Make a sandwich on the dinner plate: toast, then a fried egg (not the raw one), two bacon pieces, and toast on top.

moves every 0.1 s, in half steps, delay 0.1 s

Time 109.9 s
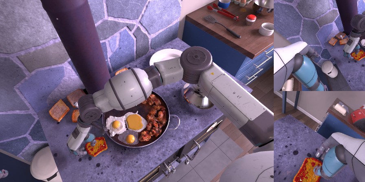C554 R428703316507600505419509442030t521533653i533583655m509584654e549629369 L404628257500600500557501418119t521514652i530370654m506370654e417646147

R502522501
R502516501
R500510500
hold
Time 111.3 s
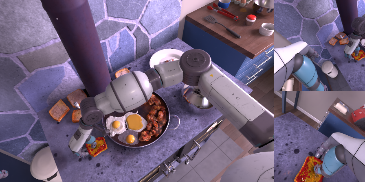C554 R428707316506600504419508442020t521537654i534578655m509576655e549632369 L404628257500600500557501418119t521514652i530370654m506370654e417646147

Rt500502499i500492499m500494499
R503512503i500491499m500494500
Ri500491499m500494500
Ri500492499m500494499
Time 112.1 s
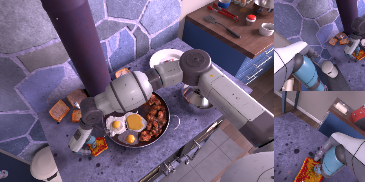C554 R428707316507600505419508442008t521536654i534565656m509565655e549632369 L404628257500600500557501418119t521514652i530370654m506370654e417646147

R501512502t501515497i498493497m499494497
Rt502522494i497490496m499491495
Rt502525492i498492496m498489495
Ri498493497
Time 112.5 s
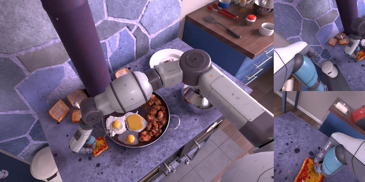C554 R428707316507600505419509442000t521540653i532557653m509561653e548632369 L404628257500600500557501418119t521514652i530370654m506370654e417646147

Rt503523493
hold
Ri498493497m500492496
hold
R499496502
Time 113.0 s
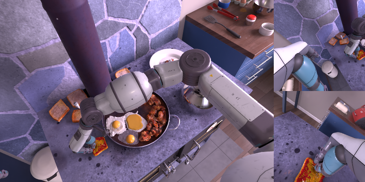C554 R428707316507600505419509442000t520541653i532557653m508560653e548632369 L404628257500600500557501418119t521514652i530370654m506370654e417646147

R499482502t503524492
R499466502
R500446500e502468499
R501432498
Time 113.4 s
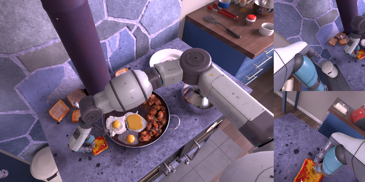C554 R428703317507600505419509442000t520541653i533557653m509560653e549631369 L404628257500600500557500418119t521514652i530370654m506370654e417646147

R501430498
R502442501m498492496
R499456502
R500472500e501482498
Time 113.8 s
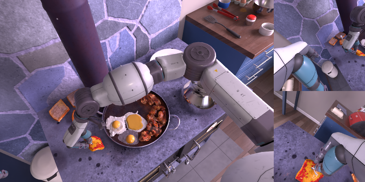C554 R429689316507600505419509442000t520541653i533557653m509559653e550624369 L404628257500600500557501418119t521514652i530370654m506370654e417646147

Re501488498
R500498500
R498498499
hold
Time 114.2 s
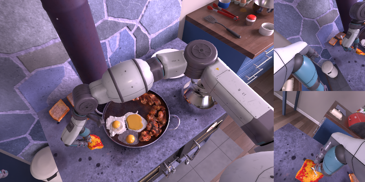C554 R428686316507600505419509442000t520541653i533557653m508559653e550621369 L404627257500600500557501418119t521514652i530370654m506370654e417646147

hold
hold
R511484513501506498500
R522470527501514498500
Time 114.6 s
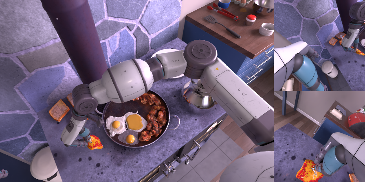C554 R429686316507600505418509443000t520541653i533557653m508559653e550621369 L404628257500600500557501418119t521514652i530370654m506370654e417646147

R538458543502522499500e549458517
R551458557503526497500e559450518
R556462567501526496500e569456521
R560474570500526494500e571470521
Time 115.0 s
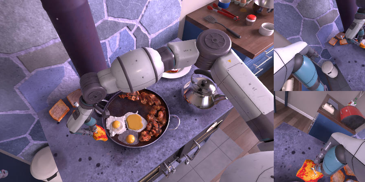C554 R438677327510599505410511457000t520541653i533557653m508559653e560613372 L404628257500600500557501418119t521514652i530370654m506370654e417646147

R556480569500528494500e566466516
R552490562500532492500
R552490562502534492500
R556492567502536494500
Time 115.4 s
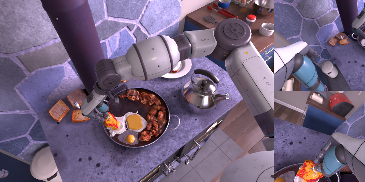C554 R450673341515599502403515479000t520541653i533557653m508559653e575606376 L404628257500600501557501418119t521514652i530370654m506370654e417646147

R561496574500536494500e564474507
R564498577500534492500e565476505
R566498578500534492500e563482505
R567500580500534494500e569490506
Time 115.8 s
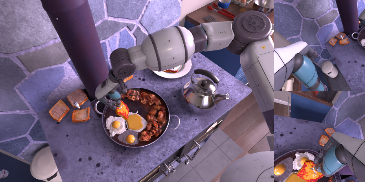C554 R464672357519598497402519505000t520541653i533557653m508559653e589602378 L404628257500600501557501418119t521514652i530370654m506370654e417646147

R567500582500534494500e565488503
R569500583500534492500e560486500
R569500581502534492500
R567500580502534492500
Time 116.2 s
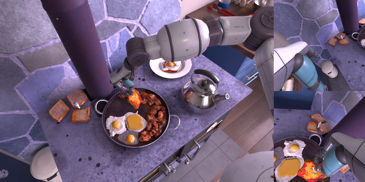C554 R479672375522597491408524530000t520541653i533557653m508559653e603599379 L404628257500600501557501418119t521514652i530370654m506370654e417646147

R567500580500534494500e552496498
R569500583497536495500e551498497
R569498583497536495500e551502497
R569500583497534495500e546506498
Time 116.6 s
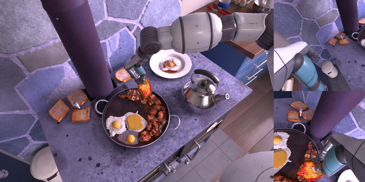C554 R494672393522596483420528553000t520541653i533557653m508559653e616599379 L404628257500600501557501418119t521514652i530370654m506370654e417646147

R569500583495534495500e542504497
R569500583495534495500e540504496
R569502583497534495500e538506496
R569500581497534497500e534508497
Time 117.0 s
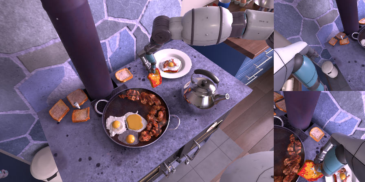C554 R509672410519595474437532571000t520541653i533557653m508559653e626601378 L404628257500600501557501418119t521514652i530370654m506370654e417646147

R569500581495534496500e530506496
R571500581495534495500e524504496
R569500581497534495500e519504497
R569500583497534495500e515508500
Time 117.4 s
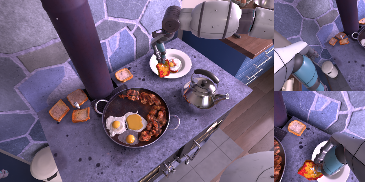C554 R524672428514593466459537583000t520541653i533557653m508559653e633602377 L404628257500600501557501418119t521514652i530370654m506370654e417646147

R569500583495534495500e511506499
R569502581495534495500e506506500
R563502573497530495500e502504501
R556502563499526498500e499502502
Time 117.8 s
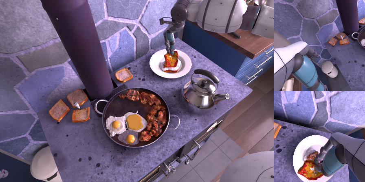C554 R539672445506591459482541589000t520541653i533557653m508559653e635604377 L404628257500600500557501418119t521514652i530370654m506370654e417646147

R539500546499520498500
R525500530499512498500
R510500515501506498500
R503500505
